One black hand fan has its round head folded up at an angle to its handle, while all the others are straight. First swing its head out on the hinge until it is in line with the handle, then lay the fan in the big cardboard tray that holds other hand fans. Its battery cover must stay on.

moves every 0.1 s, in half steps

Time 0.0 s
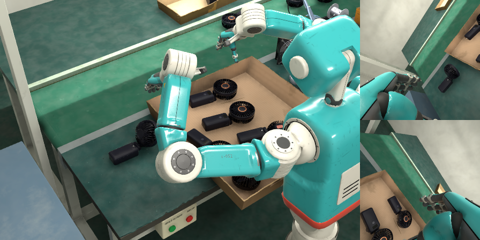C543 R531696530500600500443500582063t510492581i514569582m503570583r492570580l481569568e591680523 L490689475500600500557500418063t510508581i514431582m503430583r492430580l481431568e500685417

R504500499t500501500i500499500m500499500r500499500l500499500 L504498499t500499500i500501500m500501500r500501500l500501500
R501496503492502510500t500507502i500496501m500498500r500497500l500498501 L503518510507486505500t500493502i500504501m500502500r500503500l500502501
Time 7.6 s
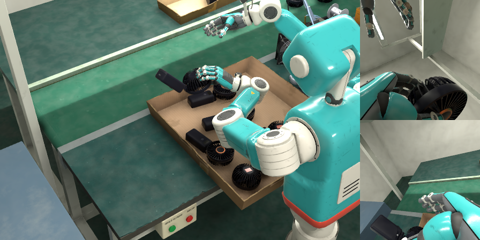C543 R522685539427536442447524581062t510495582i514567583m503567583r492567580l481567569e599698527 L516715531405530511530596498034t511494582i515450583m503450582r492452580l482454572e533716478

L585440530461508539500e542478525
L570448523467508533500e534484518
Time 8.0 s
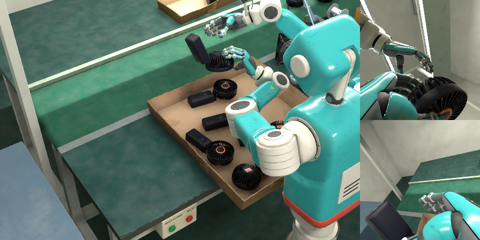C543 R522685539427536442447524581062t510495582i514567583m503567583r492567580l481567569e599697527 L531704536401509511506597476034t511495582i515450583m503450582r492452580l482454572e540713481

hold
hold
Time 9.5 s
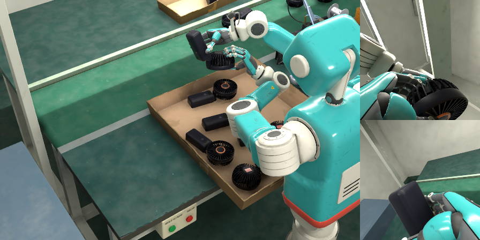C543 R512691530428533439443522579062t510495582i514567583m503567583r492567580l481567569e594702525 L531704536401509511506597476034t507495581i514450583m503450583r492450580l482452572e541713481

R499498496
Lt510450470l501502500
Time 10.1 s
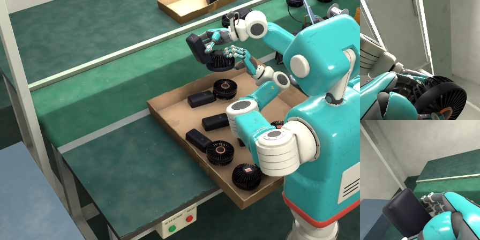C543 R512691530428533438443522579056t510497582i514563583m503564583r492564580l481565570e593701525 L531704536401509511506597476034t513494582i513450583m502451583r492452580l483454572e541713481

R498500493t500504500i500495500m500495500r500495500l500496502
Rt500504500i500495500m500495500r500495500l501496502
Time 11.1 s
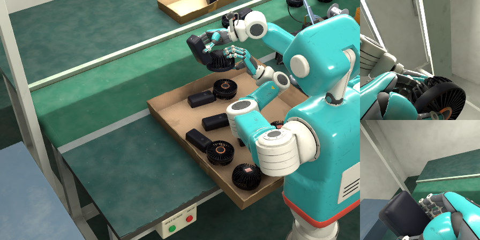C543 R511691529428533438443522579038t510504582i514552583m503552583r492552580l482551572e593702525 L531704536401509511506597476034t512494582i511449583m502451583r492453580l481455572e541713481

Rt504542485i499478494m500491497r500496499l500498500 Lt502451471i502529488
Rt506549473i499473489m500485495r500492499l500495500
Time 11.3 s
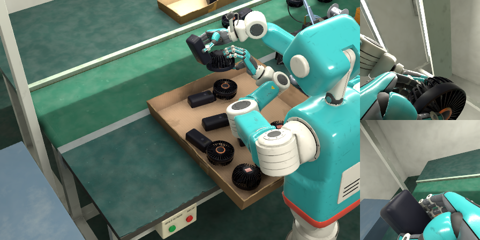C543 R511691529428533438442522579034t510507582i513551583m502552582r492552580l482552572e593702525 L531704536401509511506597476034t511494582i512449583m502451583r492452580l481455572e541713481

R499500496501500498500t506547474r501491498 L499500496497502501500
R498500493508498490500t506547472i500469487m501481494 L498506493490504511500
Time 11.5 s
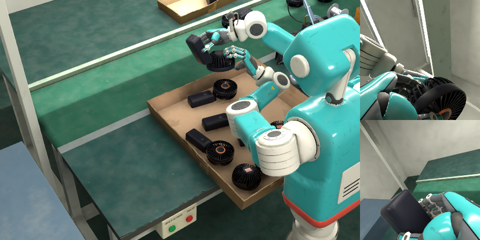C543 R511691529429534438443522579034t511507582i515550583m502551582r492552580l482551572e593701525 L531704536401508512505597474034t511494582i512449583m502451583r492452580l481455572e540713481

R494502487516496480500t506547471m501482494l501494500 L497512490484506520500
R491504484518494474500i499471487 L496514488482506526500e474522482
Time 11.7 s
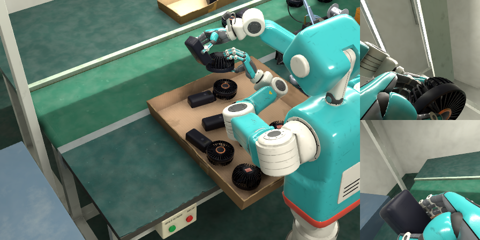C543 R511691529433543439443522579034t510507582i513550583m503550583r492551580l482551572e591699524 L531706536401500514496595469034t511494582i512449583m502451583r492452580l481455572e538714480

R492504487518492472500 L494514487480508527500e472528477
R494506487520492473500 L493514489480508527500e471526475
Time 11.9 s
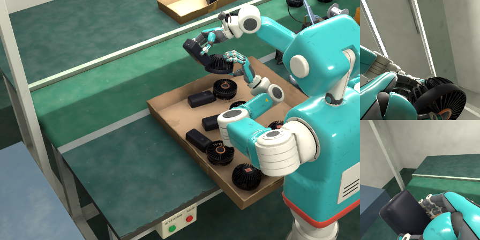C543 R510692528440553440442522578034t511506582i514550583m503550583r492551580l482551572e589696523 L530707535402492517486592462034t511494582i513449583m502451583r492452580l481455572e535717478

R494506487520494473500 L491512488480508527500e469522474
R496508488520494473500 L492512487480508527500e469518474
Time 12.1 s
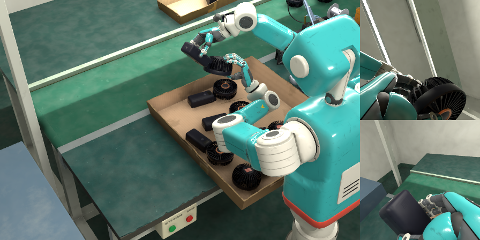C543 R509693527447563443442522579034t511506582i514549583m503550583r492551580l482550572e586692522 L529709534403484520476587457034t511494582i513449583m502451583r492452580l481455572e532720475

R496508488520494473500 L490512486480508527500
R496508488520494473500 L489510488480506527500
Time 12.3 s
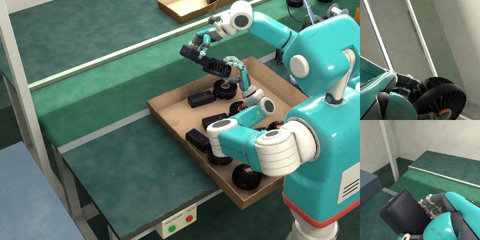C543 R508694526454571447442522579034t511506582i514549583m503550583r492551580l482550572e584689520 L529710533406477524467581451034t511494582i513449583m502450583r492452580l481455572e528721472

R498508489518494474500 L489508488482506526500
R500508489516494478500 L489506488484506522500t503451471i500528488r500506499l501503500
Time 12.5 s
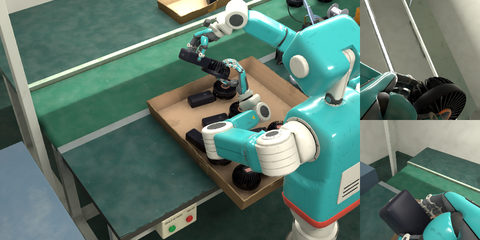C543 R508695525462578450442522579034t511506582i514549583m503550583r492550580l482550572e581686518 L528711532409470528459575447034t511494582i513449583m502450583r492452580l481455572e525721470

R501508492513496481500 L491504490488506517500
L496500494492502510500
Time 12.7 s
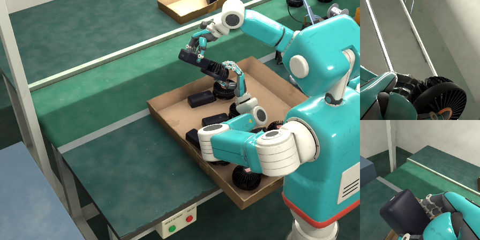C543 R507696525467582453442522579034t511506582i514549582m503550583r492550580l482550572e579684516 L527712531411467531455571446034t511494582i514449583m502451583r491452580l482456572e522721468

Lt502451471l500501500
hold
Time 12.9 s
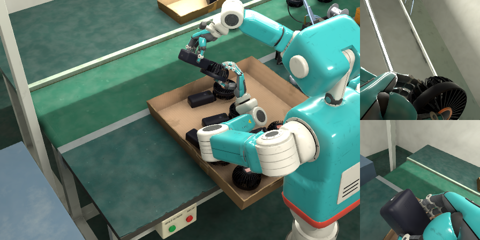C543 R508696525468582453442522579034t511506582i514549582m503550583r492550580l482550572e578684515 L527712531411467531455570445034t511494582i514449583m502451583r491453580l481455572e522721468

hold
Lt501456480i499522492m501511496r501504499l500500499
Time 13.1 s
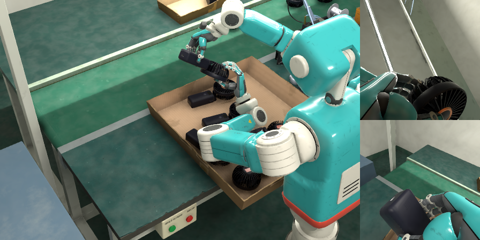C543 R508696525468582453442522579034t511505582i514549582m503549583r492550580l482550572e578684515 L527712531411467531455570445034t512494582i514449583m502451583r491453580l481455572e522721468

Rt505550471i499473489m500485495r499493499l501496500 L499496497t497483498i500508499m501504499r500502500l501500500
L501496498t499501500i500499500m500499500r500499500l500499500
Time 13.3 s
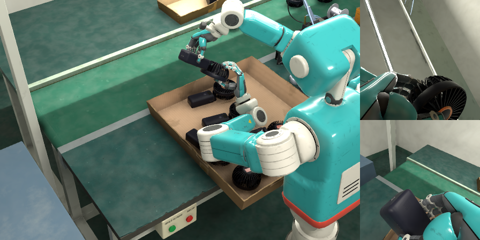C543 R508696525468582453442522579034t510506582i514549582m503550583r492550580l482550572e578684515 L527712531411467531455570445036t513495582i514448583m503450583r492452580l482455572e522721468

Lt499503499i501497500m500497500r500497500l500497500
L503498497t499505499i501496500m499495500r500495500l500495500
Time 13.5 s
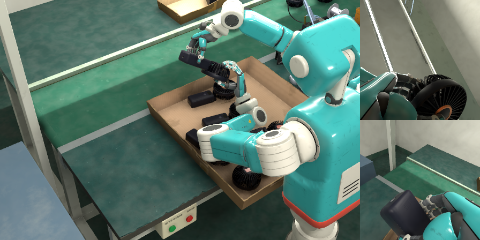C543 R508696525468582453443522579034t510505582i513549583m502549583r491550580l481550572e578684515 L527712531411466531454570445040t512497581i514446583m502448583r492450580l482453572e522721468

L508500494t498514498i500485499m500483499r500484500l500484499
L526508488t498512500i500483498m500484500r500483500l499483498
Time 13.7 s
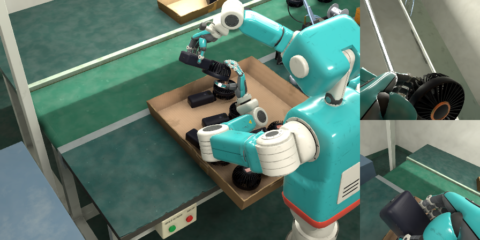C543 R508696525468582453443522579034t509505582i513548583m502549583r491549580l482549572e578684515 L529712531411466531454570445058t511506581i514436583m502438583r491441581l481443572e522721468

L545514482t499505500i499489498m501491499l500488497
L558520480t499498501i499500500m500498500l500494497
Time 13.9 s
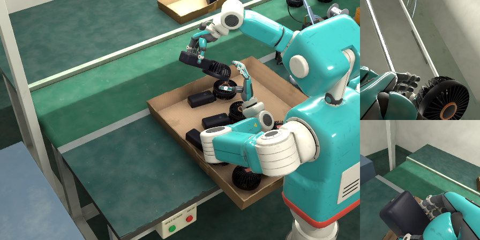C543 R508696525468582453443522579034t509505582i513548583m502549583r491549580l482549572e578684515 L534714529411466531454570445063t510508581i514430581m503433582r492433580l481436570e524723468

L560520479i500503501r500499500e534528501
L539512486t500498501e524522498
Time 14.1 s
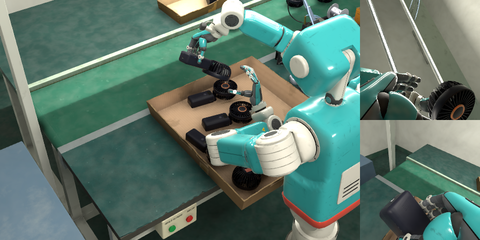C543 R508696525468582453443522579034t509505582i513548583m502549583r491549580l482549572e578684515 L540716527411466531454570445063t510507582i514432582m502433583r492433580l482436570e527725468

hold
L501500496t500499500l500498499
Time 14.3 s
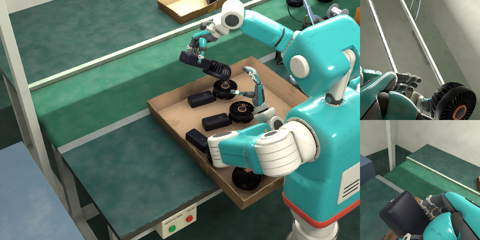C543 R508696525468582453443522579034t509505582i513548583m502549583r491549580l482549572e578684515 L540717527411466531454570445063t510506582i514433583m502433583r492433580l482435570e528727468

hold
hold
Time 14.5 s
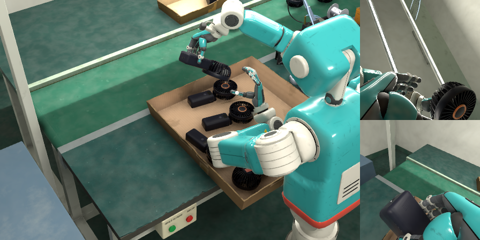C543 R508696525468582453443522579034t509505582i513548583m502549583r491549580l482549572e578684515 L540717527411466531454570445062t510505582i514433583m502433583r492433580l482435569e528727468

R538528511515476501500t507550470i500474488r501493498l501497500 L505500493
R574556524527454501500 L508504490
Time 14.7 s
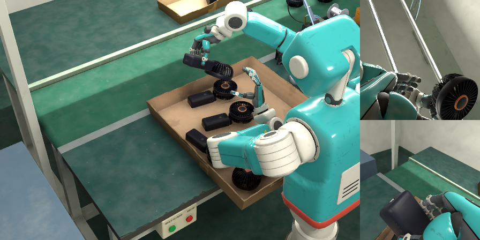C543 R512700527473585456434517573033t510505582i514548583m502549583r491549580l482549572e581687518 L540717526411466531454570445062t510505582i514433583m502433583r492433580l482434569e528727468

R592568533531444502500 L510506491
R592568533533442503500 L510506489
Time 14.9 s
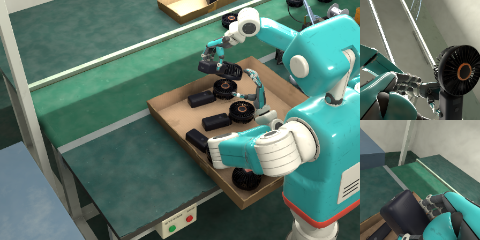C543 R522708531480590461420509560033t511505582i514549583m502549583r491549580l482549572e591694524 L541718525411466531454569445062t510505582i514433583m502433583r492433580l482434569e529727467

R591568530533442503500e586548528 L509506486e506514489
R589568529531444502500e583540519 L507504486e507516487
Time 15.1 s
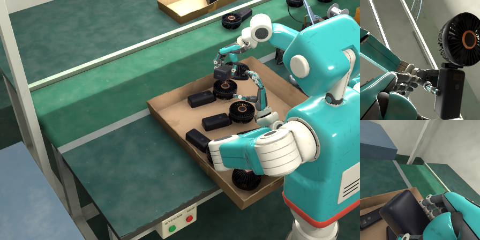C543 R532715534487594469409501542034t511505582i514549583m502549583r491549580l482549572e600699527 L542719524411466531454569445062t510505582i514433583m502433583r492433580l482434569e529729466

R589568529531444502500 L507504487
R589568531534442501500 L507506487
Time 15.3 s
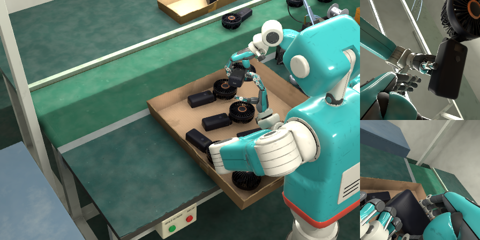C543 R542723538491597477403497523033t512505582i514549583m502549583r491549580l482549572e609703528 L543719523411466531454569445062t510505582i514433583m502433583r492433580l482434569e530730465

R589568531534442501500 L507506487
R589568529533442503500t504550471i499473488 L507506487
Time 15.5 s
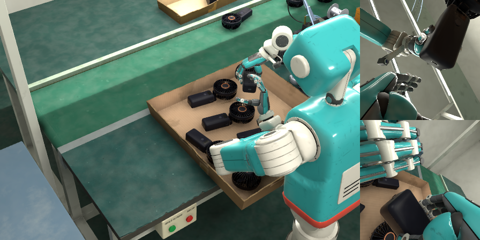C543 R551730542494599487400494501034t511505582i514549583m502549583r491549580l482549572e617707528 L544720522411466531454569445062t510505582i514433583m502433583r492433580l482434569e530731465

R589568529533442503500 L507506487
R587570529534444501500 L505504487
